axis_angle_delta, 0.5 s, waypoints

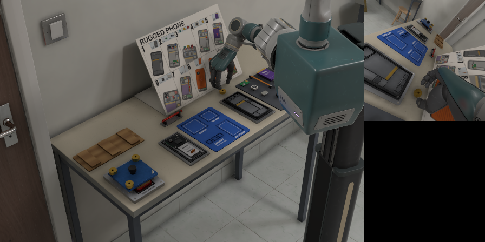R 30 -604 45, -2 -1 -100, 93 37 -2, 35, tips 15 22 124, 23 72 125, 6 72 125, -10 41 66, -21 39 59. Base. Camera 743 1048 1205, -25 -76 -60, -94 33 -2

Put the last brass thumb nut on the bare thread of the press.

position: 0.2 0.2 -2.7; rotation: 0.25 0.97 0.03 0.4; gripper: 3.5; thumb: 0.0 0.0 0.0; index: 0.0 0.0 0.0; middle: 0.0 0.0 0.0; ring: 0.0 0.0 0.0; little: 0.0 0.0 -0.1
base: 0.0 0.0 0.0
